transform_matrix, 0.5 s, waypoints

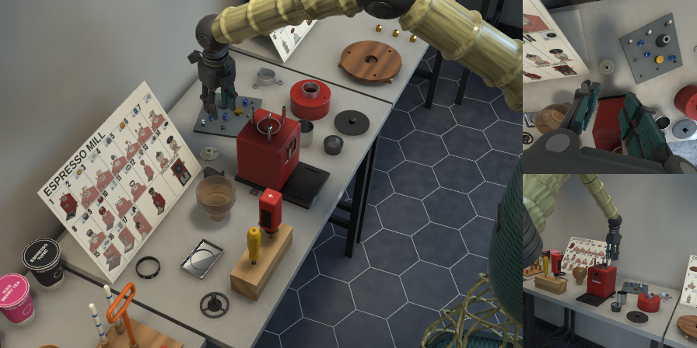R 880 -298 206, -1 0 -100, -65 -76 1, 42. Base. Camera 485 972 1452, 14 -64 -75, -98 -21 0
matrix: 0.764 -0.645 -0.005 0.880 -0.645 -0.764 -0.003 -0.298 -0.002 0.006 -1.000 0.206; gripper: 0.042
base: 0.000 0.000 0.000

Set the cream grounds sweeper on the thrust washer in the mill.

matrix: 0.795 -0.607 0.006 0.923 -0.607 -0.795 -0.001 -0.306 0.005 -0.002 -1.000 0.058
